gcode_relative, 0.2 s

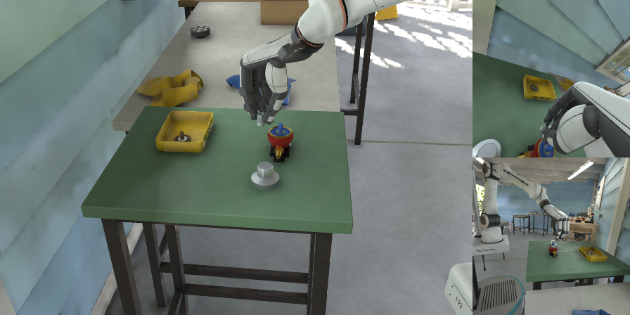R 452 -465 961, 4 -4 -100, 63 -77 6, 5, tips 21 51 176, 30 85 178, 6 72 177, -18 72 172, -39 75 155. Camera 602 472 1458, -8 -84 -54, -99 12 -4

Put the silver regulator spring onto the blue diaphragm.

G91 G1 X-26.7 Y-3.2 Z7.3 A0.1 B0.1 C-1.6 S0.0
